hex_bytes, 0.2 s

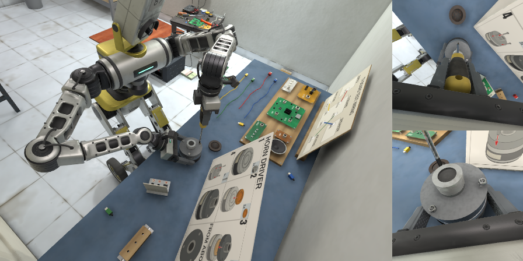R 49 733 494, 86 50 7, 8 0 -100, 92. L 82 543 509, 0 100 0, 17 0 -98, 32. Base. Camera 1538, 8 77 64, 99 -10 0

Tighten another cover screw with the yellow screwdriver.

80080080080080080032F8038117F87F980024FD71800800800
